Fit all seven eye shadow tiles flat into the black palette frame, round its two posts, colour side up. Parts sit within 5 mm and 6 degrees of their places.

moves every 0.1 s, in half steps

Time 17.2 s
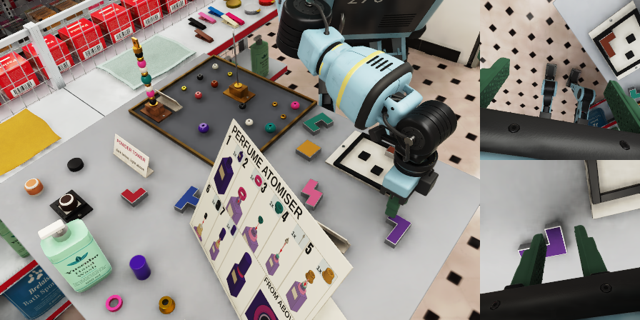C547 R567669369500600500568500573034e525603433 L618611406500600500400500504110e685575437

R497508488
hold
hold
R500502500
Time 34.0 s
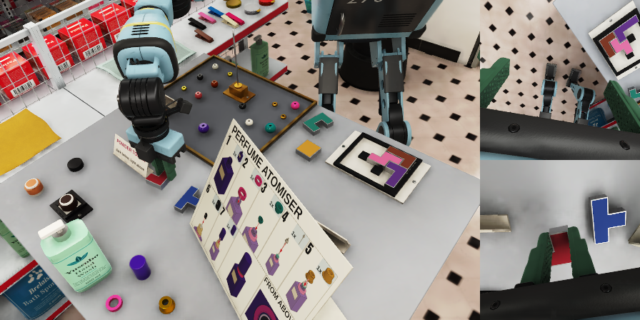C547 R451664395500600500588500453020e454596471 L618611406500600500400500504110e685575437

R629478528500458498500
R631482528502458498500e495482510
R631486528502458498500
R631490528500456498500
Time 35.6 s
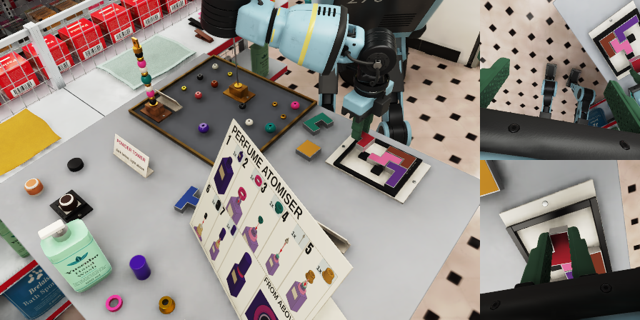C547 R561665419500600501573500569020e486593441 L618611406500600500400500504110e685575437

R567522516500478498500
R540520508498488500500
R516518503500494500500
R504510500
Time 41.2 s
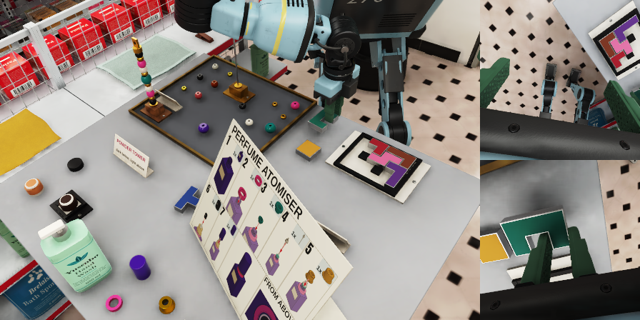C547 R546668438500600500567500575020e473594450 L618611406500600500400500504110e685575437

R525484441500424500500e535482476
R528486438498418500500e535484476
R528490440498416500500e539492476
R528494440500416500500e535498478
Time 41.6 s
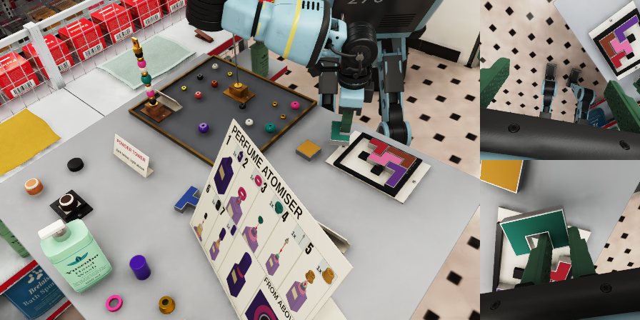C547 R552665425500600500514500599020e480591445 L618611406500600500400500504110e685575437

R528498440500418500500e537504478
R528502440498418500500e541504478
R528504440498418500500e539508480
R523510445500424500500e539510482
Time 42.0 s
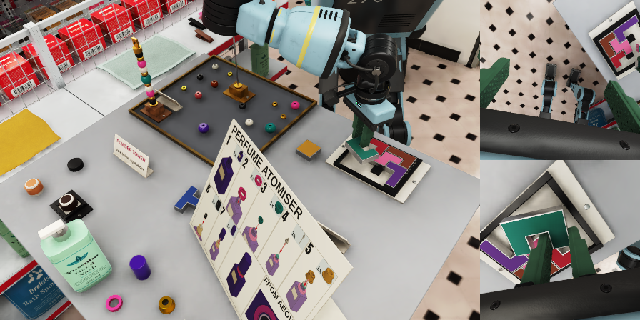C547 R558665412500600500454500589020e489592440 L618611406500600500400500504110e685575437

R521514455500436500500e533510486
R514512467498456500500
R507514482498474500500
R504512492498488500500
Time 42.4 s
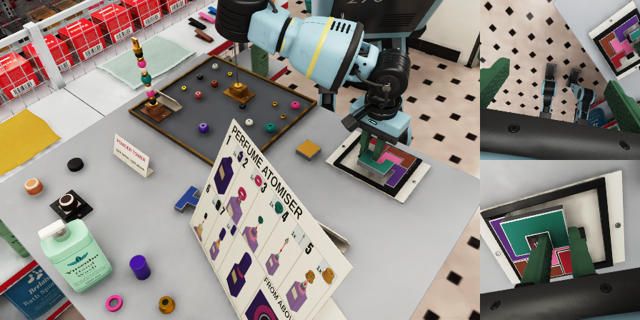C547 R561668405500600500427500568020e494595438 L618611406500600500400500504110e685575437

R502510498500496500500
hold
hold
hold
R500502500
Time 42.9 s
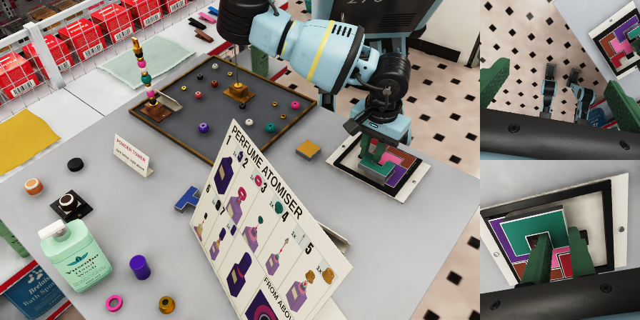C547 R562669404500600500425500567020e495596438 L618611406500600500400500504110e685575437

R500506500500498500500
R500514500
R500518500
R500518500
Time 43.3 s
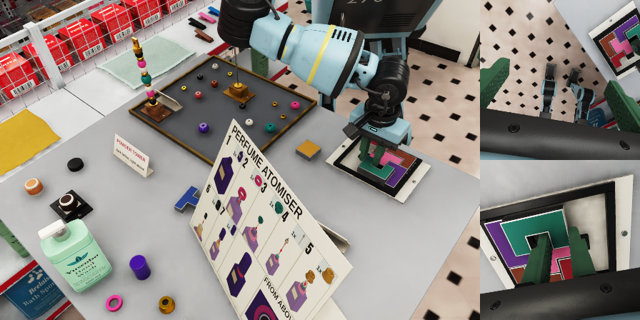C547 R562672404500600500425500566020e495597437 L618611406500600500400500504110e685575437

R500516500
R500512500
R500506500500500500511
R500502500
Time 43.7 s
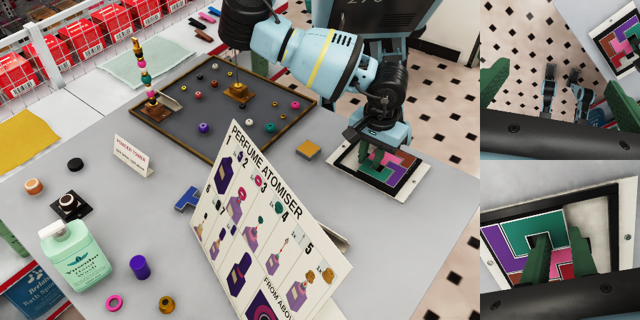C547 R562674404500600500425500566030e495599437 L618611406500600500400500504110e685575437

hold
hold
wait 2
R500484500
R498472500500500500540
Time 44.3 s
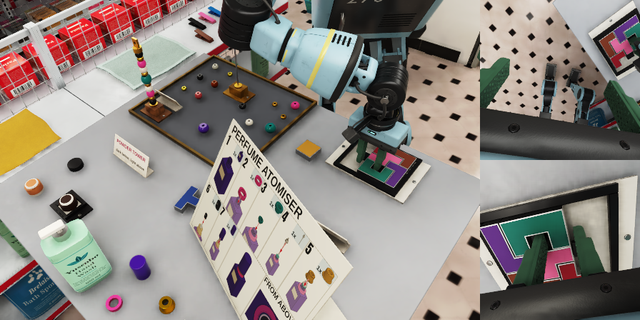C547 R562673404500600500425500566031e495598437 L618611406500600500400500504110e685575437

R488474499500504500540
R470484500500512500540
R440492500500522500527e453488519
R412496503500532500500e432488532
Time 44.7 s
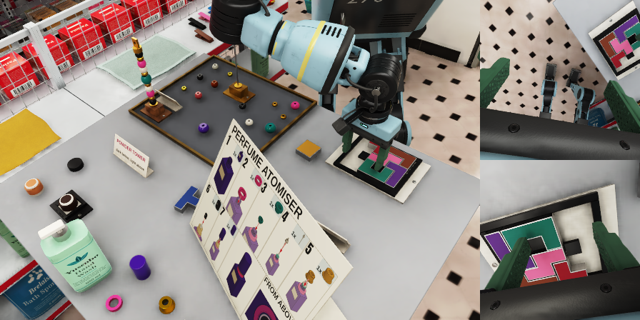C547 R555669404500600500431500572078e489595440 L618611406500600500400500504110e685575437

R389498506500542500500e413492547
R375498507500548500500e406494559
R369498508500550500500e410496565
R369492506500550500500e420494567
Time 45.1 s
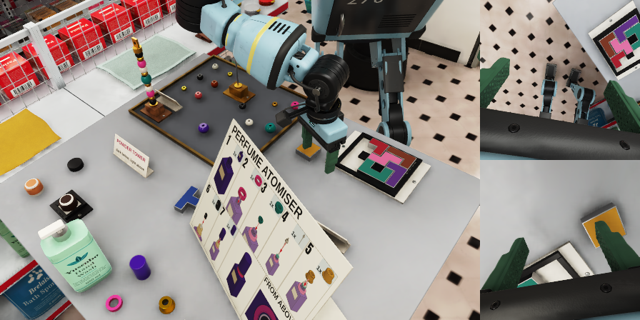C547 R529669406500600500459501591078e470594452 L618611406500600500400500504110e685575437

R369492506502552500500e430494568
R370490502500550502500
R368494502500548502500
R370500504500546500500
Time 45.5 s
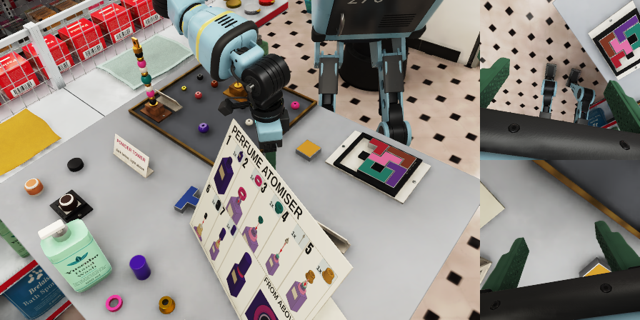C547 R501667407500600500495500600078e456594467 L618611406500600500400500504110e685575437

R370500498500546500500e463500558
R373498487500546502500e478498537
R382500457500546502500e498502504
R396506432502544502500e520508467
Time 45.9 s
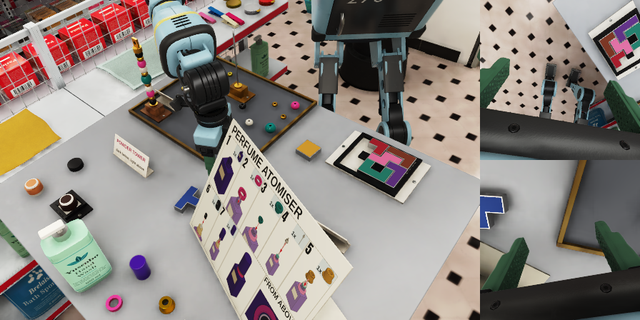C547 R474667403500600500530500595078e451594475 L618611406500600500400500504110e685575437

R417510419500536502500e535512442
R438514422500528502500e544516438
R461516442500520500500e541514446
R480514463500512500500
